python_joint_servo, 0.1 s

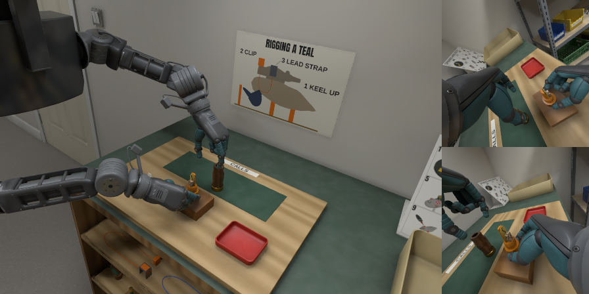R joints 48 19 -57 83 -134 35 -111, 636 92 70, -1 82 -58, 100 1 0, 14, tips 15 27 124, 15 67 125, 6 45 62, -10 43 56. L joints 65 35 -56 94 44 -84 44, 643 162 153, -1 0 -100, -100 3 1, 39, tips 15 -9 124, 15 -82 125, 6 -44 74, -10 -40 66. Torso joints 468. Camera 1061 -398 614, -48 71 -51, 80 60 7
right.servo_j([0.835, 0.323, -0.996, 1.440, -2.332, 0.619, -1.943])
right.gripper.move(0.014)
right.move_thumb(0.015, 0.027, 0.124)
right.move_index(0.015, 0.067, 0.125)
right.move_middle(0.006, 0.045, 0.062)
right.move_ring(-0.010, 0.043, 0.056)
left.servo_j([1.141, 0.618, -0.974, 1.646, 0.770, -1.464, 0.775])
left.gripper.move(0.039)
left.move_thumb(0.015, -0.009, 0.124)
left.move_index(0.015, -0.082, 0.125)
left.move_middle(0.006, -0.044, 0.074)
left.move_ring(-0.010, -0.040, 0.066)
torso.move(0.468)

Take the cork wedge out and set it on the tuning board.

right.servo_j([0.831, 0.324, -1.000, 1.435, -2.332, 0.623, -1.944])
right.gripper.move(0.000)
right.move_thumb(0.016, 0.061, 0.110)
right.move_index(0.021, 0.036, 0.112)
left.servo_j([1.163, 0.577, -1.001, 1.639, 0.758, -1.481, 0.811])
left.gripper.move(0.024)
left.move_thumb(0.015, -0.020, 0.124)
left.move_index(0.015, -0.070, 0.125)
left.move_middle(0.006, -0.043, 0.075)
